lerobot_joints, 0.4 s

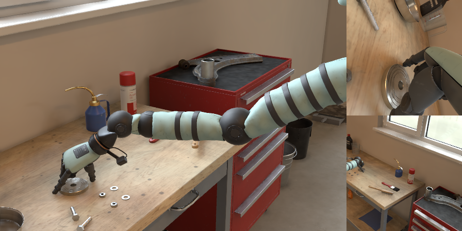R joints -31 50 44 -23 -46 -35, 625 458 16, 45 -1 -90, 16 98 7, 72, tips 15 -13 123, 26 105 125, 5 44 74, -11 40 66, -27 38 59. Torso joints 287. Base. Camera -423 1016 677, 69 -63 -37, -67 -74 -1
{"j1.pos": -30.6, "j2.pos": 49.7, "j3.pos": 43.7, "j4.pos": -22.6, "j5.pos": -45.7, "j6.pos": -34.9, "grip.pos": 75, "thumb_x.pos": 14.8, "thumb_y.pos": -12.6, "thumb_z.pos": 122.8, "index_x.pos": 25.9, "index_y.pos": 104.9, "index_z.pos": 124.6, "middle_x.pos": 5.0, "middle_y.pos": 43.7, "middle_z.pos": 74.0, "ring_x.pos": -11.3, "ring_y.pos": 39.7, "ring_z.pos": 65.9, "little_x.pos": -27.1, "little_y.pos": 37.7, "little_z.pos": 59.1, "t1.pos": 287.4, "forward.pos": 0.0, "left.pos": 0.0, "turn_left.pos": 0.0}

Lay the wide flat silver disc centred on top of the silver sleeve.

{"j1.pos": -30.5, "j2.pos": 50.1, "j3.pos": 42.8, "j4.pos": -23.0, "j5.pos": -45.2, "j6.pos": -35.2, "grip.pos": 70, "thumb_x.pos": 14.7, "thumb_y.pos": -5.8, "thumb_z.pos": 124.7, "index_x.pos": 25.9, "index_y.pos": 102.9, "index_z.pos": 125.6, "middle_x.pos": 5.0, "middle_y.pos": 43.6, "middle_z.pos": 73.3, "ring_x.pos": -11.5, "ring_y.pos": 40.0, "ring_z.pos": 65.4, "little_x.pos": -27.1, "little_y.pos": 37.7, "little_z.pos": 59.1, "t1.pos": 287.3, "forward.pos": 0.0, "left.pos": 0.0, "turn_left.pos": 0.0}
